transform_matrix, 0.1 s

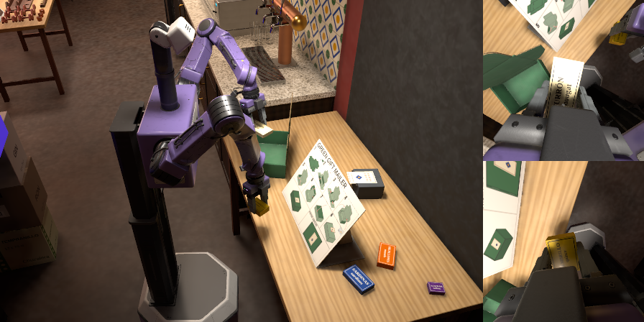R 358 -142 143, 8 -9 -99, -74 -67 0, 49. L 361 136 325, 19 -21 -96, -74 -67 0, 54. Base. Camera 331 -1286 1279, -2 78 -62, 100 1 -3
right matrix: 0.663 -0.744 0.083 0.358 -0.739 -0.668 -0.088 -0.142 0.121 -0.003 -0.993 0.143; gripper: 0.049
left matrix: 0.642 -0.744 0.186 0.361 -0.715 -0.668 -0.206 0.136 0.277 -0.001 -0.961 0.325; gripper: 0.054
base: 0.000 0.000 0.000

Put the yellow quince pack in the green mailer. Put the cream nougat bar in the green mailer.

right matrix: 0.662 -0.745 0.082 0.360 -0.740 -0.667 -0.084 -0.142 0.117 -0.005 -0.993 0.143; gripper: 0.040
left matrix: 0.643 -0.744 0.184 0.363 -0.715 -0.668 -0.205 0.135 0.276 0.001 -0.961 0.325; gripper: 0.045
base: 0.000 0.000 0.036
